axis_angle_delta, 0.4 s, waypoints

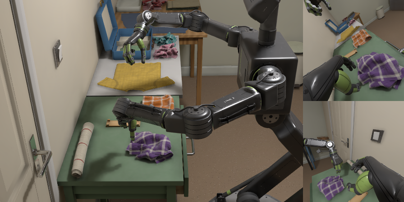R 536 -123 1100, -22 56 -80, 79 58 20, 40, tips 14 19 125, 24 75 126, 6 74 126, -10 40 66, -22 39 60. L 550 127 895, -5 -7 -100, -9 99 -7, 48, tips 15 -16 124, 24 -78 125, 6 -78 125, -10 -40 66, -21 -39 60. Base. Camera 398 1498 1828, 4 -87 -50, -100 -3 -3

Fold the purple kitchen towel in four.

right position: 1.3 -4.0 -2.6; rotation: 0.32 0.60 -0.73 26.7; thumb: 0.0 0.0 0.0; index: 0.1 0.0 0.0; middle: 0.0 0.0 0.0; ring: 0.0 0.0 0.0; little: 0.0 0.0 0.0
left position: 0.1 -1.7 -5.6; rotation: 0.37 -0.50 -0.78 5.5; gripper: 4.8; thumb: 0.0 0.0 0.0; index: 0.0 0.0 0.0; middle: 0.0 0.0 0.0; ring: 0.0 0.0 -0.1; little: 0.0 0.0 0.0
base: 0.0 0.0 0.0
